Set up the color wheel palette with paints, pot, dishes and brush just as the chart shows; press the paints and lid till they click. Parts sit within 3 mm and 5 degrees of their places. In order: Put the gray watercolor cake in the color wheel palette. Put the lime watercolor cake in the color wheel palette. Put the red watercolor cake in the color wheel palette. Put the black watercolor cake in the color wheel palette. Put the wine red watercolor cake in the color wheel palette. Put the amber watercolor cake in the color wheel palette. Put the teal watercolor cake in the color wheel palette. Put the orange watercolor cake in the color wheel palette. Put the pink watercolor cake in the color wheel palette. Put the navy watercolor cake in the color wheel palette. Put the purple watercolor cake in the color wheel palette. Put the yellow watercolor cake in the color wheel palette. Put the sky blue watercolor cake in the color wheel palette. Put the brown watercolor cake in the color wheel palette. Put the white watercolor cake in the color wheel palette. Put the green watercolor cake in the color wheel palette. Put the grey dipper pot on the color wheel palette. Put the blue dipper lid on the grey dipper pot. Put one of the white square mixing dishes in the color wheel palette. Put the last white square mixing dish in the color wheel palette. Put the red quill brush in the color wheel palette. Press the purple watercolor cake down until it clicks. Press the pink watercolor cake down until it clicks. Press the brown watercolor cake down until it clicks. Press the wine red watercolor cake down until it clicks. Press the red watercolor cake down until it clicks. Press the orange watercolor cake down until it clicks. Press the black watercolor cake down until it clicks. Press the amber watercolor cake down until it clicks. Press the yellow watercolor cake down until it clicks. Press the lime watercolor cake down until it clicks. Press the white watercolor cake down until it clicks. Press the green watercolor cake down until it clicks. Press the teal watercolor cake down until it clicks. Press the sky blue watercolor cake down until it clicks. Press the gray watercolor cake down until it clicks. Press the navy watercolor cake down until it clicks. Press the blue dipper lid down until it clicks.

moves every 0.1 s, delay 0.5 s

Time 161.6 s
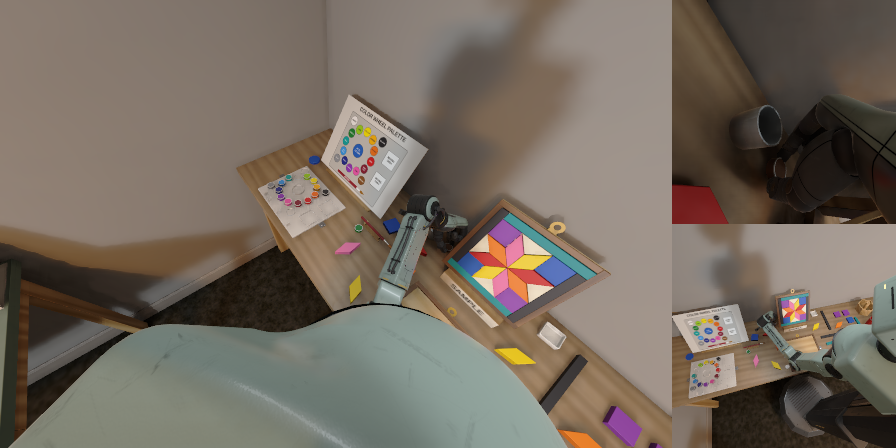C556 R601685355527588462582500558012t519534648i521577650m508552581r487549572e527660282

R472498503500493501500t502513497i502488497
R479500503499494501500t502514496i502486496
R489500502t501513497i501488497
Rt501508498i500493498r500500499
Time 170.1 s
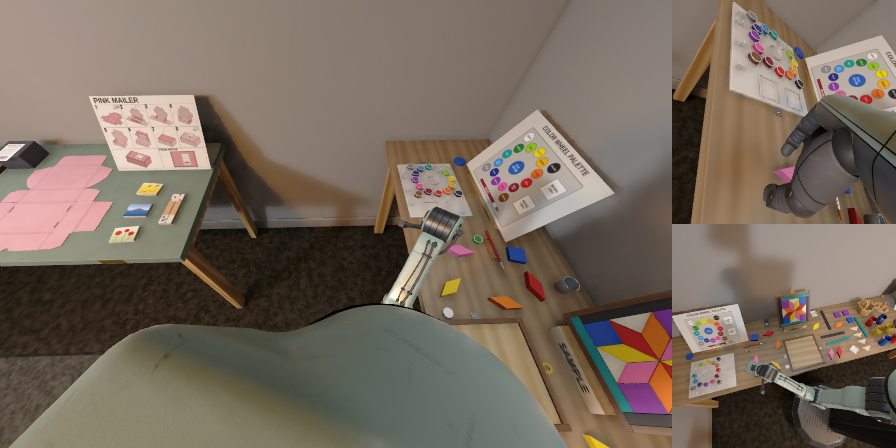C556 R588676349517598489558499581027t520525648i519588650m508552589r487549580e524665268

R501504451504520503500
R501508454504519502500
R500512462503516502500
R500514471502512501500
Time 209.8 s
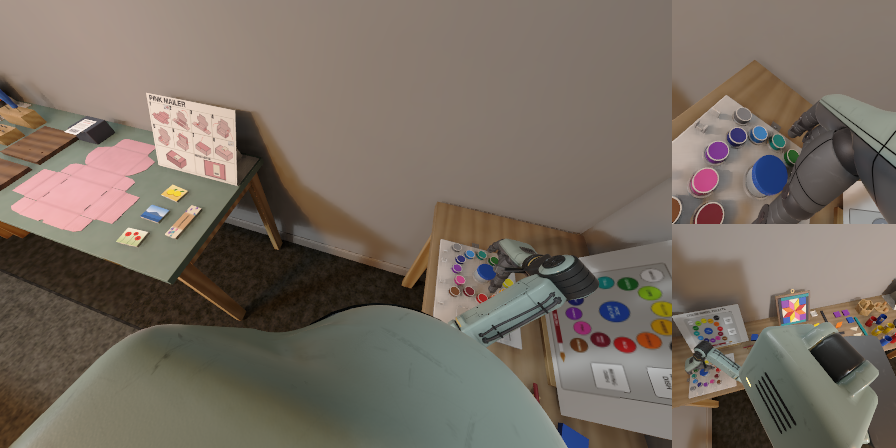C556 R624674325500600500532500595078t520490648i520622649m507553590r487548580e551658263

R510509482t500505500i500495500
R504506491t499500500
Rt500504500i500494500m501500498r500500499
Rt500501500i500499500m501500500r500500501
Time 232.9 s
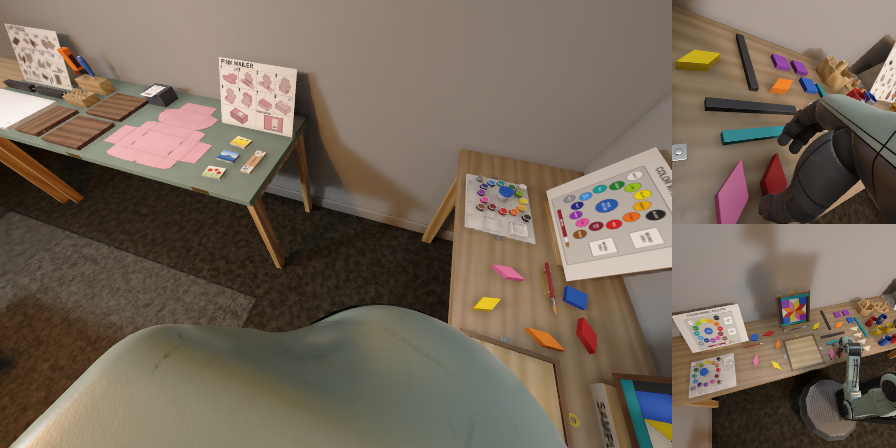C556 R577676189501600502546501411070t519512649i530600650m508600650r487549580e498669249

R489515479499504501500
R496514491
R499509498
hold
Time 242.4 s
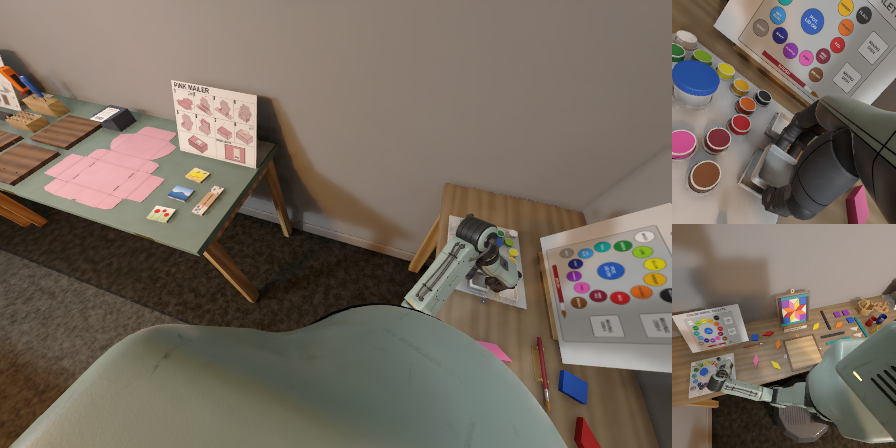C556 R617684321500600499595500467050t520521649i530589650m508589650r487551567e533662270

hold
hold
hold
hold
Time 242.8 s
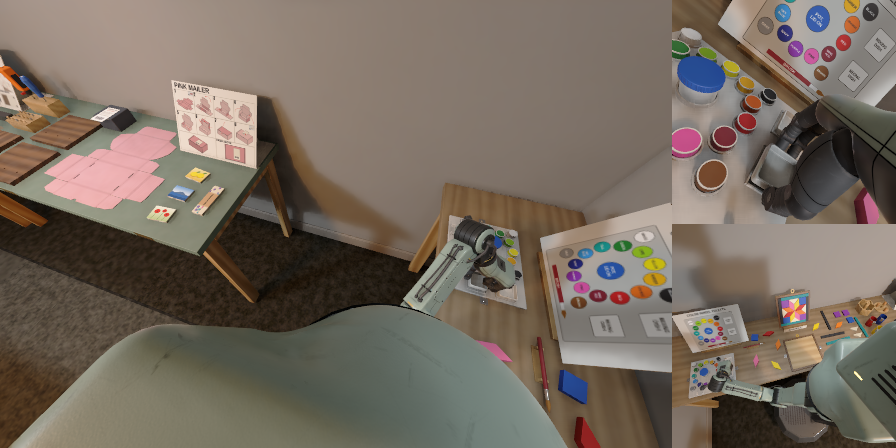C556 R617686322500600500595500468050t520521649i530589650m508589650r487551567e533663270

R501500501
hold
R500499500
Ri500493499m499492497r500501500
hold
R499501499496500498500
R499502498494500497500
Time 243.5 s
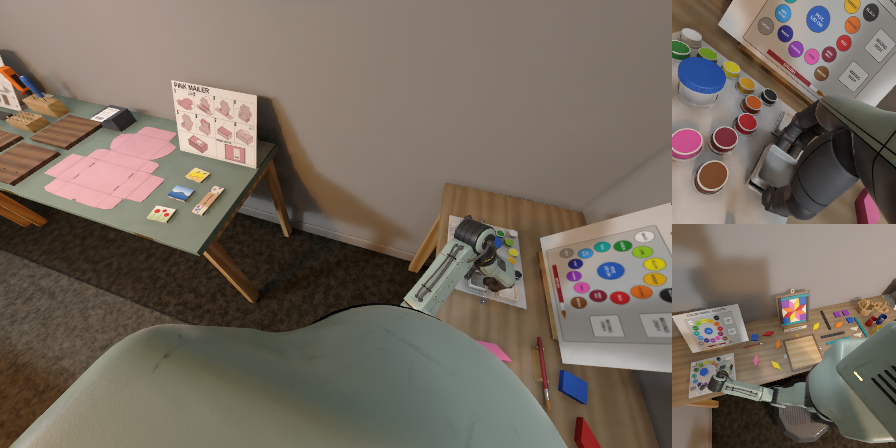C556 R618686322500600500595500468050t520521649i530589650m508589650r487551567e533662270

R499502499496500498500
R499502501
R499501502
R499501503
R499501502502500501500
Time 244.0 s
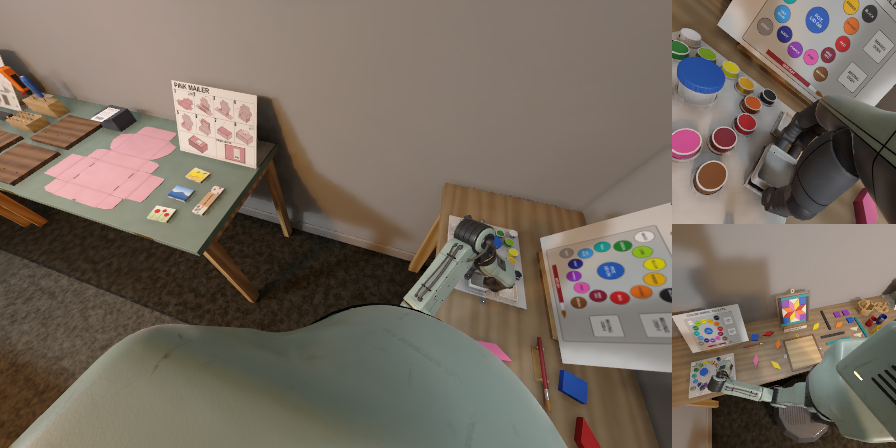C556 R618686321502600496595497468050t520520649i531589650m508589649r487552567e533662271

R500502499503500502500
R500503498504500502500
R500503498504500502500
hold
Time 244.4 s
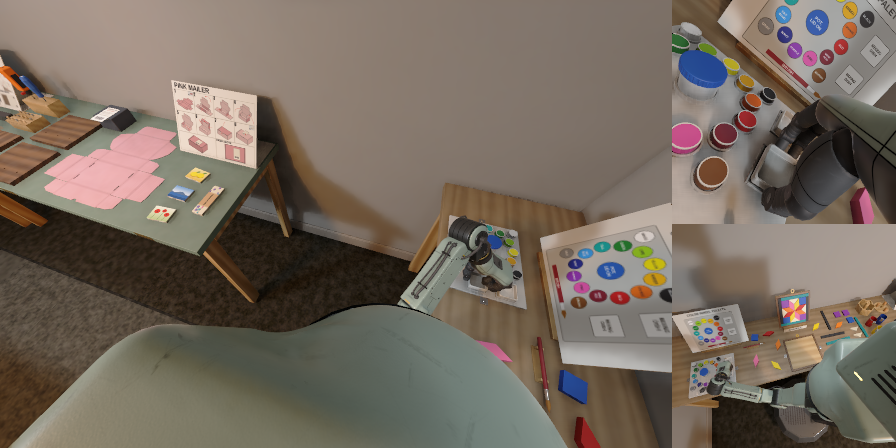C556 R617687322503600494595495468050t520520649i531589650m508589649r487552567e532662271

R500502499
hold
Rm500494499
Rt500509499i500496499m500496499
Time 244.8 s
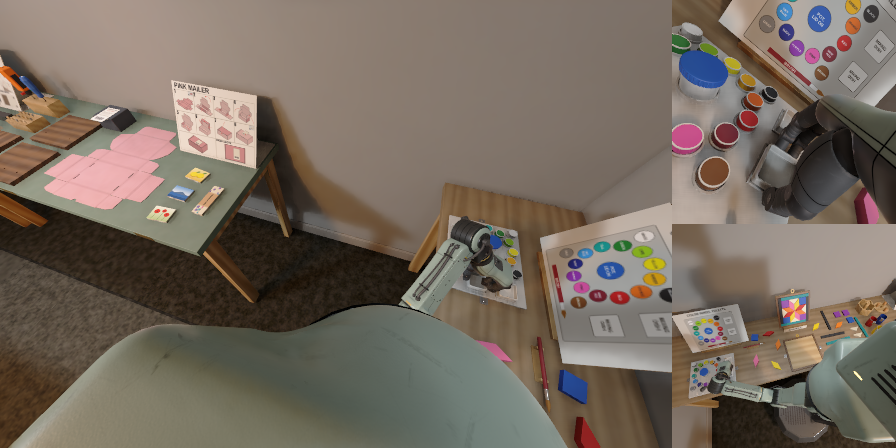C556 R617687322501600499595499468050t519520649i531589650m508589649r487552567e532663270

Rt500503500i500499500m500499500
Rt500499500i500501500m500501500
hold
Rt500499500i500501500m500501500
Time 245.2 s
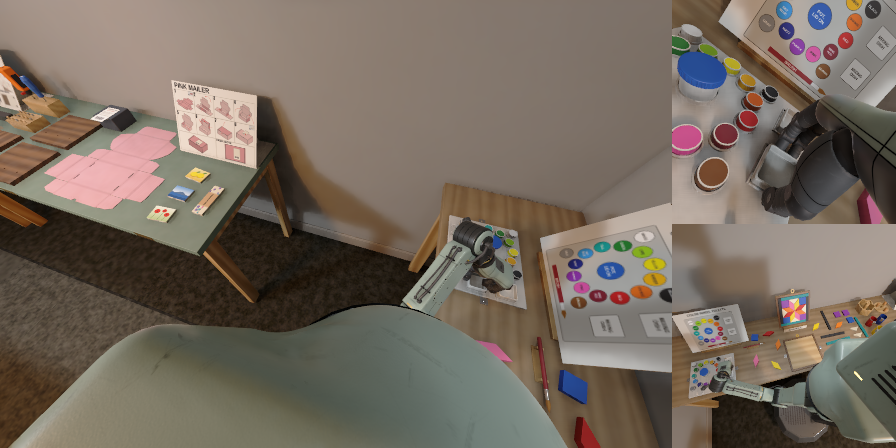C556 R618687321500600500595500468050t520520649i531589650m508589649r487552567e533663270

R500500500i500501500m500501500
Rt500497500i500504500m500503500
Rt500496500i500507500m500505500r500498504
Rt500497500r500499506
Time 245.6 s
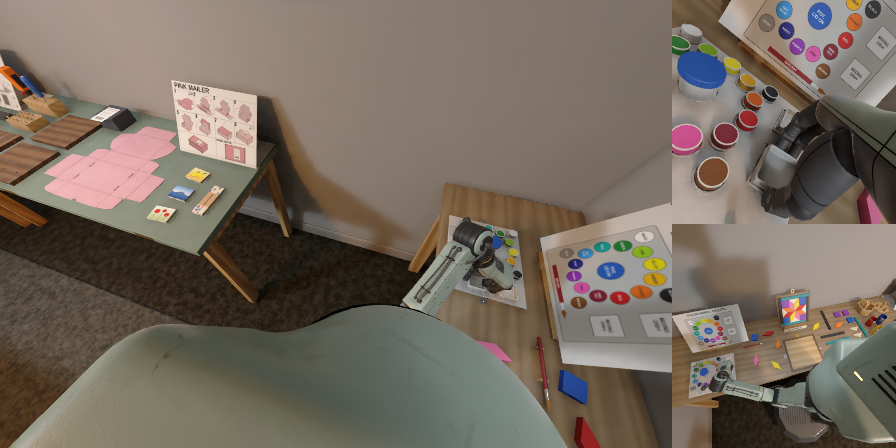C556 R617688321500600499595500468052t520519649i531590650m508590649r487552567e533663270

Rt500499500i500503500m500503501r500499506
R500498500r500499507
R500493500
R500488500r500498505
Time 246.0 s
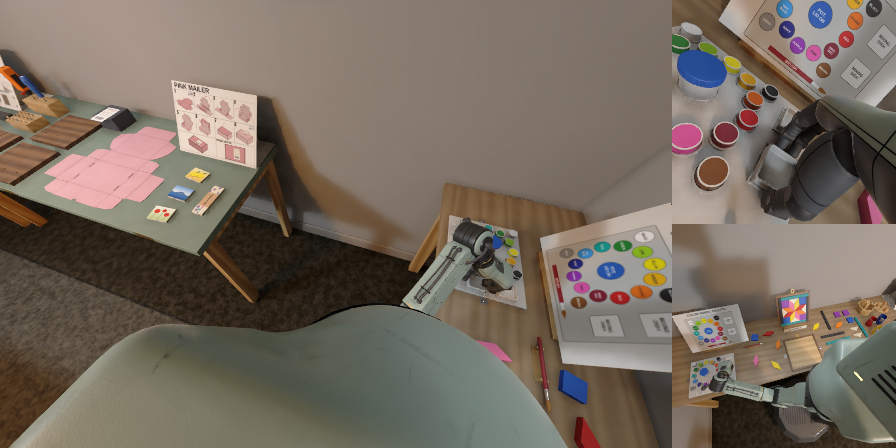C556 R617688321500600500595500468057t520517649i531593650m508592649r487552567e533663269

R500481500
R500477500
R500478500
R500482500
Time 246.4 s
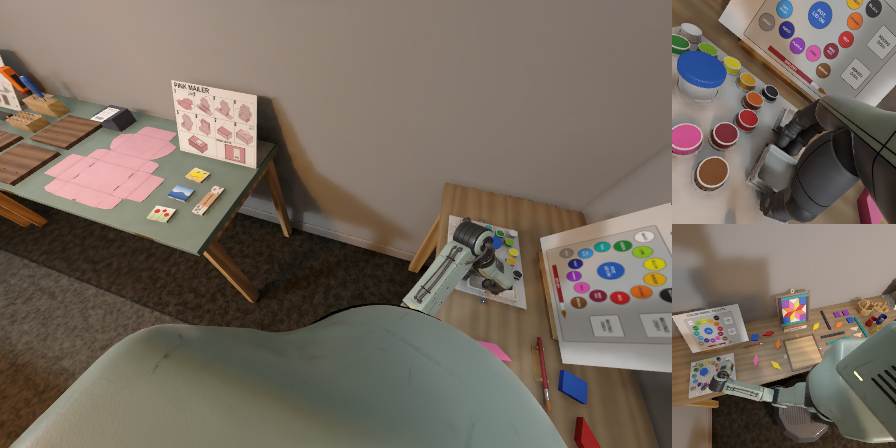C556 R617687321500600500595500468063t519515649i531597650m508596650r487549577e533663270

R500490500
R500497500
hold
hold
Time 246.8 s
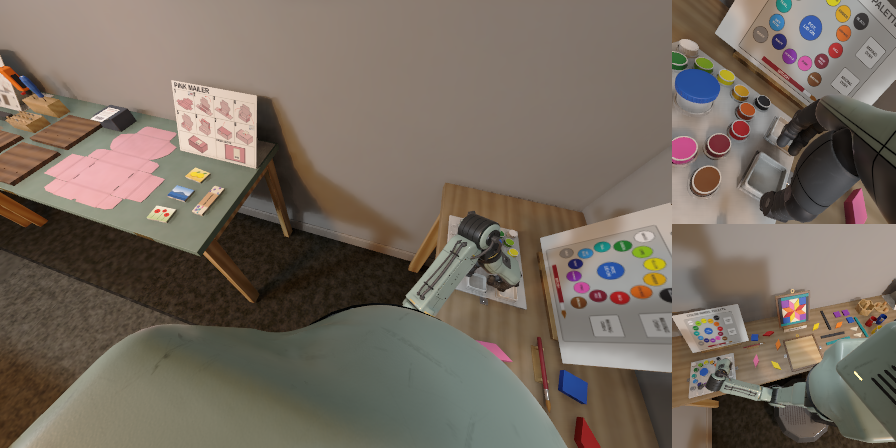C556 R617678321500600500595500468063t519515649i531597650m508596650r487548579e535661272

R503500492t500502500i500498500m500498500
R507500483t500506500i500494500m500494500
R511501472t500509500i500491500m500491500
R515501462t500511500i500489500m500489500
R520501452t500511500i500489500m500489500
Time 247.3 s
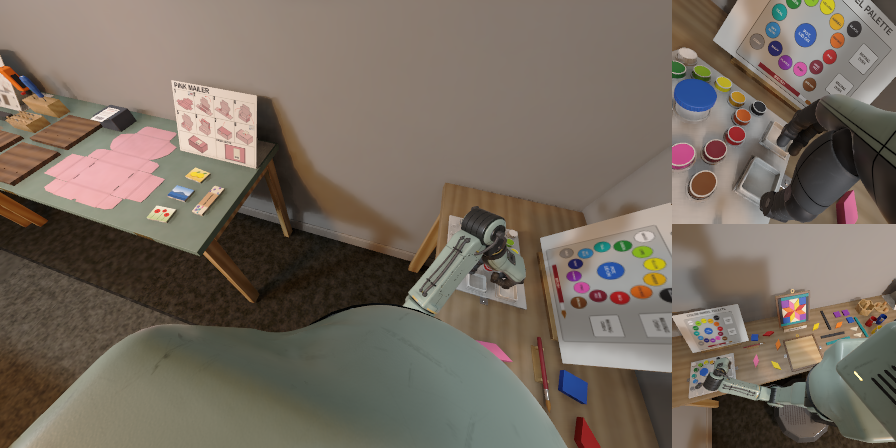C556 R617675321500600500595500468063t519515649i531597650m508596650r487548579e536661273

R523501444t500510500i500489500m500495500
R524502440t500504500i500495500m500495500
R524503440t500503500i500496500m500496500
R524503442500500499500t500500499m500499500
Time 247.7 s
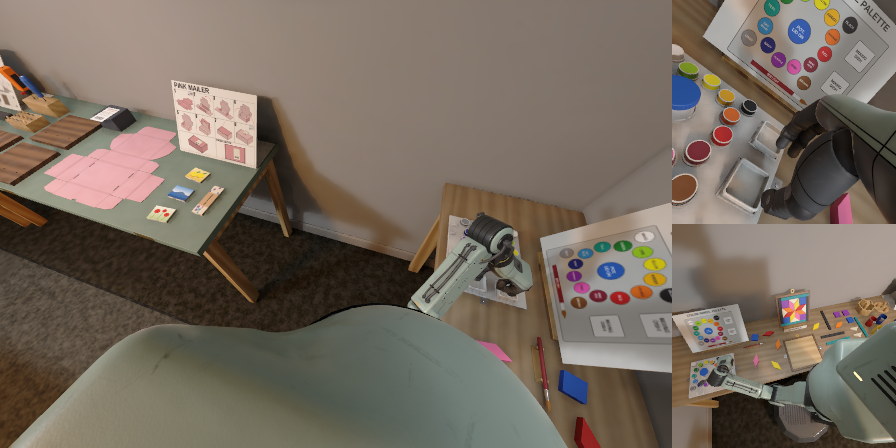C556 R620675314500600500595500468053t520520649i531592650m508591650r487548579e536662270

R523504445t500506499i499496499m500498499r500500499
R518507454t500503500i500499500m500499500r500500501
R514511465t500503499i499498499m500497499r500501500
R508512480t500499500i500501500m500499500r500500501
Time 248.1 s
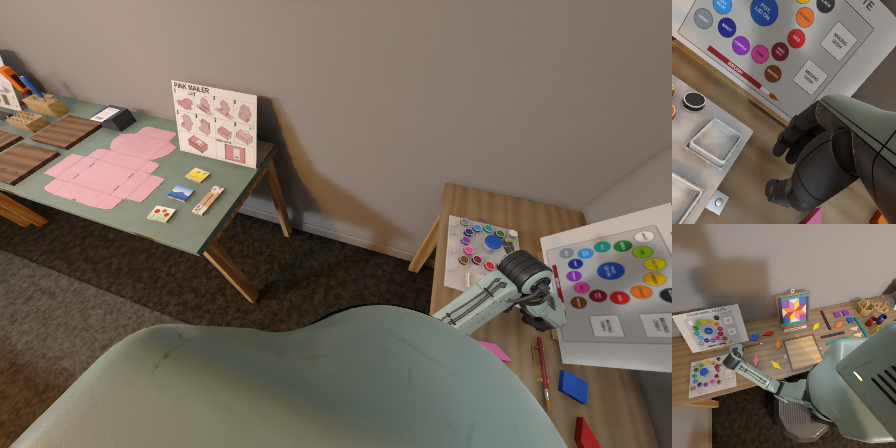C556 R631676287499600500595501468030t520531649i531579650m508581650r487548579e537664258

R503512492
R501507498
R500502500t500500501
hold
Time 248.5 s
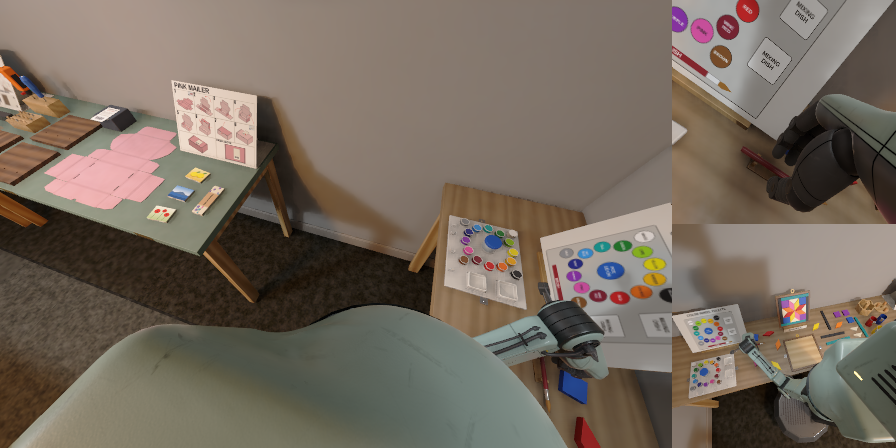C556 R639678267499600501595501468023t520535648i531576650m508578650r487548579e538664252

hold
R500510501
R500519501
R500517500
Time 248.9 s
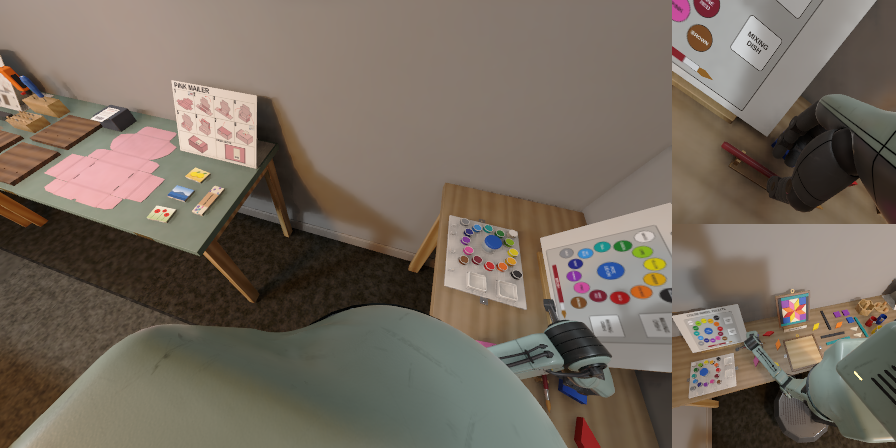C556 R641683261500600500595500468024t520534648i531577649m508577649r487548580e537665250

R500509500
R500503500
R500501500
hold
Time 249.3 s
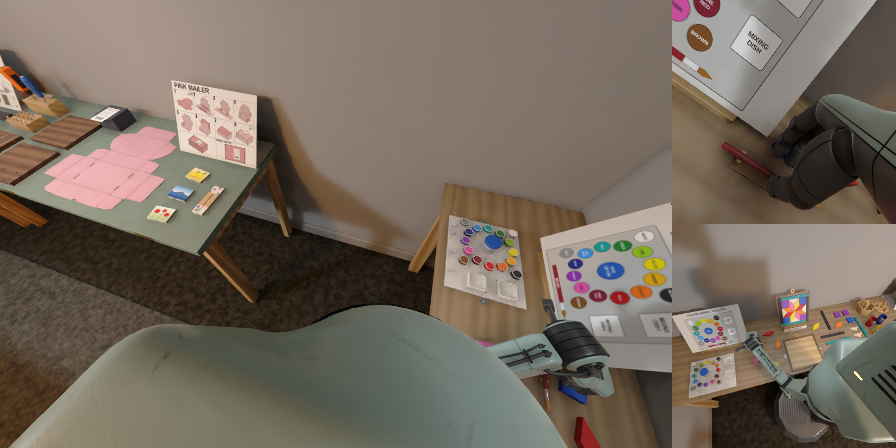C556 R641686261500600500595500468024t520535649i531577649m508577650r487548580e535665250

hold
Rt500503500m500499501
Rt500506500i500497501m500496501
Rm500495500
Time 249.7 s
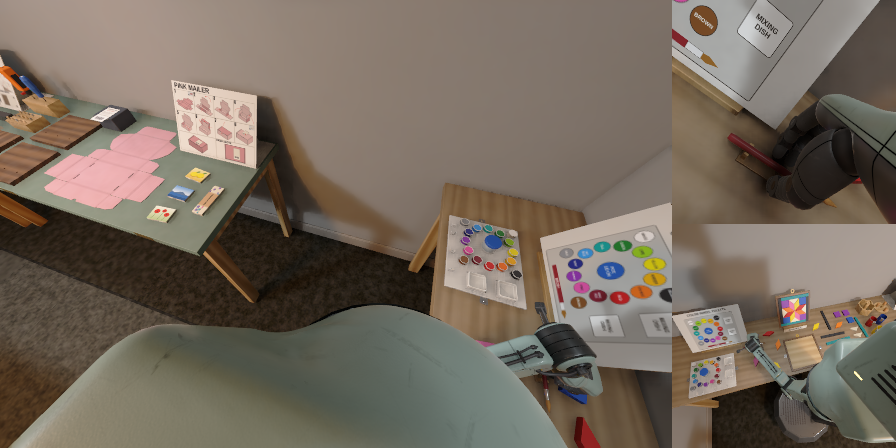C556 R641689261500600500595500468023t520535649i531577649m508577650r487548580e534666249

Rt500506499i500495500m500494499
Rt500505500i500494500m500494500
Rt500504500i500494500m500495500
Rt500499500i500494500m500495500
Ri500493499m500499499
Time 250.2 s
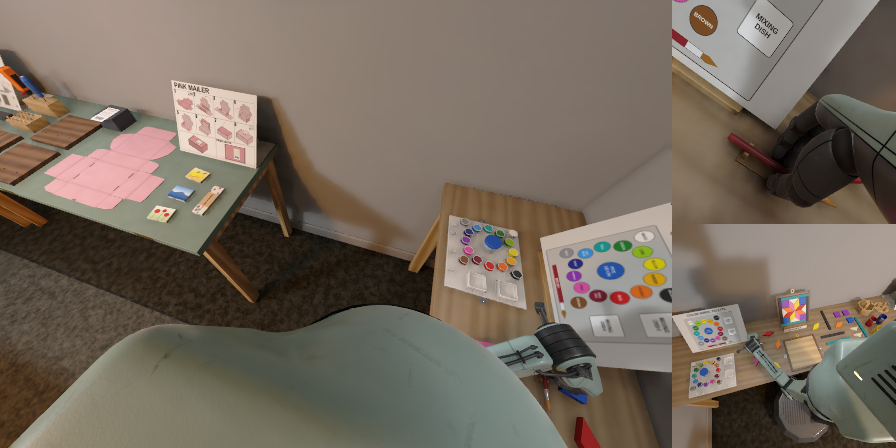C556 R642689261500600500595500468016t520539649i531575650m508574650r487548580e534666249

Rt500503499i500498499m500499499
Rt500509498i500499499m500498499r500500498
Rt501513497i499498499m500496499r500500496
Rt501510498
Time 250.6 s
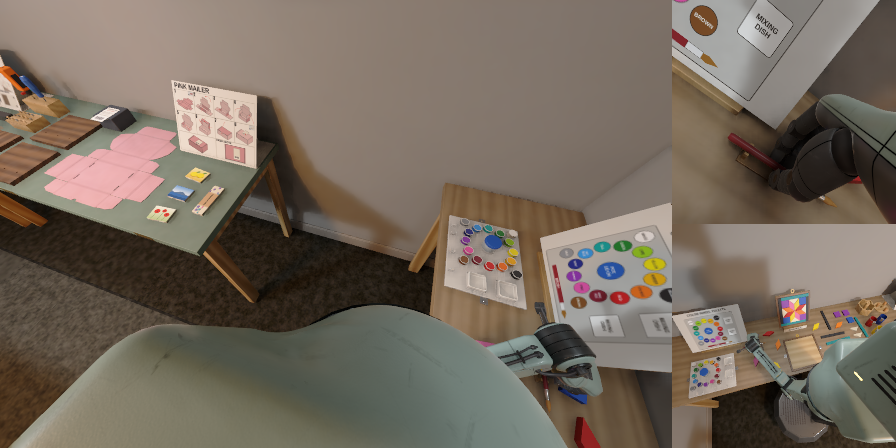C556 R642689261500600500595500468008t520542649i531569651m508569650r487548580e534666249

Ri499496499r500500496
Rm500495498r500500497
Rr500500497
R500498500r500500497
